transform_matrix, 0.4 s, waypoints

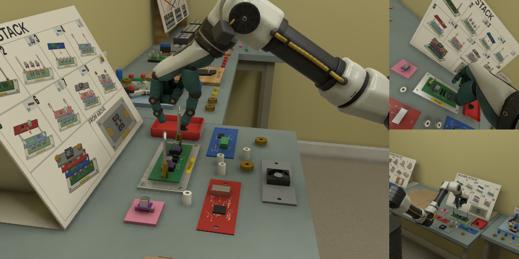R 646 -290 108, 1 0 -100, 99 -15 1, 14, tips 15 27 124, 16 67 126, 6 43 74, -10 41 66, -22 39 59. Base. Camera 613 376 372, -1 -92 -40, -100 -1 3
matrix: 0.150 0.989 0.005 0.646 0.989 -0.150 -0.002 -0.290 -0.001 0.006 -1.000 0.108; gripper: 0.014; thumb: 0.015 0.027 0.124; index: 0.016 0.067 0.126; middle: 0.006 0.043 0.074; ring: -0.010 0.041 0.066; little: -0.022 0.039 0.059
base: 0.000 0.000 0.000

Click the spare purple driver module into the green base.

matrix: 0.141 0.990 0.003 0.663 0.990 -0.141 -0.002 -0.187 -0.001 0.003 -1.000 0.107; gripper: 0.013; index: 0.015 0.068 0.126; ring: -0.010 0.041 0.065; little: -0.021 0.039 0.058
